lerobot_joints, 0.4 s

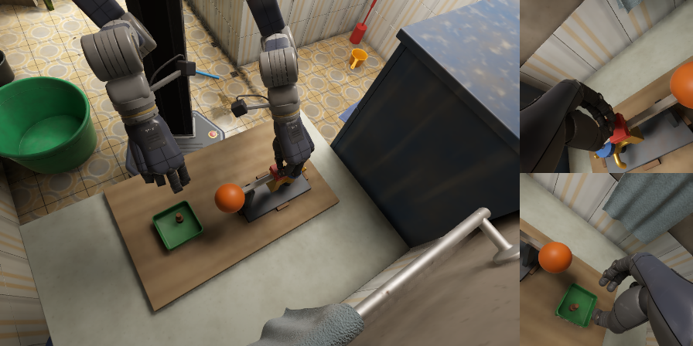R joints -56 48 37 85 -23 -86 -12, 532 73 248, 0 0 -100, 91 42 0, 34, tips 15 22 125, 24 72 125, 6 71 126, -10 40 66, -21 39 59. L joints 62 33 -63 106 11 -88 34, 496 319 188, 0 0 -100, -91 -42 0, 0, tips 16 -45 121, 23 -55 124, 5 -54 123, -10 -40 63, -21 -39 57. Torso joints 636. Base. Camera 804 140 783, -44 18 -88, 11 98 15
{"right_j1.pos": -56.0, "right_j2.pos": 47.8, "right_j3.pos": 36.9, "right_j4.pos": 84.8, "right_j5.pos": -23.2, "right_j6.pos": -85.6, "right_j7.pos": -11.8, "right_grip.pos": 36, "right_thumb_x.pos": 14.8, "right_thumb_y.pos": 22.1, "right_thumb_z.pos": 124.7, "right_index_x.pos": 24.1, "right_index_y.pos": 71.7, "right_index_z.pos": 125.3, "right_middle_x.pos": 6.0, "right_middle_y.pos": 71.3, "right_middle_z.pos": 125.5, "right_ring_x.pos": -10.2, "right_ring_y.pos": 40.3, "right_ring_z.pos": 65.7, "right_little_x.pos": -21.2, "right_little_y.pos": 39.2, "right_little_z.pos": 59.4, "left_j1.pos": 61.7, "left_j2.pos": 33.0, "left_j3.pos": -62.6, "left_j4.pos": 106.3, "left_j5.pos": 11.0, "left_j6.pos": -88.2, "left_j7.pos": 33.7, "left_grip.pos": 0, "left_thumb_x.pos": 15.9, "left_thumb_y.pos": -44.8, "left_thumb_z.pos": 120.9, "left_index_x.pos": 23.0, "left_index_y.pos": -55.4, "left_index_z.pos": 124.2, "left_middle_x.pos": 5.4, "left_middle_y.pos": -54.0, "left_middle_z.pos": 122.8, "left_ring_x.pos": -9.7, "left_ring_y.pos": -40.0, "left_ring_z.pos": 63.3, "left_little_x.pos": -20.8, "left_little_y.pos": -39.2, "left_little_z.pos": 57.0, "t1.pos": 635.9, "forward.pos": 0.0, "left.pos": 0.0, "turn_left.pos": 0.0}

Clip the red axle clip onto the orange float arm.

{"right_j1.pos": -56.0, "right_j2.pos": 47.7, "right_j3.pos": 37.0, "right_j4.pos": 84.9, "right_j5.pos": -23.1, "right_j6.pos": -85.5, "right_j7.pos": -11.8, "right_grip.pos": 36, "right_thumb_x.pos": 14.6, "right_thumb_y.pos": 22.0, "right_thumb_z.pos": 124.7, "right_index_x.pos": 24.3, "right_index_y.pos": 71.9, "right_index_z.pos": 125.3, "right_middle_x.pos": 5.9, "right_middle_y.pos": 71.4, "right_middle_z.pos": 125.5, "right_ring_x.pos": -10.2, "right_ring_y.pos": 40.4, "right_ring_z.pos": 65.0, "right_little_x.pos": -21.5, "right_little_y.pos": 39.2, "right_little_z.pos": 58.7, "left_j1.pos": 61.6, "left_j2.pos": 33.0, "left_j3.pos": -62.6, "left_j4.pos": 106.4, "left_j5.pos": 11.0, "left_j6.pos": -88.2, "left_j7.pos": 33.8, "left_grip.pos": 10, "left_thumb_x.pos": 15.0, "left_thumb_y.pos": -34.4, "left_thumb_z.pos": 124.4, "left_index_x.pos": 23.7, "left_index_y.pos": -59.8, "left_index_z.pos": 125.7, "left_middle_x.pos": 5.9, "left_middle_y.pos": -59.7, "left_middle_z.pos": 125.5, "left_ring_x.pos": -9.8, "left_ring_y.pos": -40.1, "left_ring_z.pos": 65.8, "left_little_x.pos": -21.0, "left_little_y.pos": -39.3, "left_little_z.pos": 59.5, "t1.pos": 636.5, "forward.pos": -0.2, "left.pos": -0.1, "turn_left.pos": 0.0}
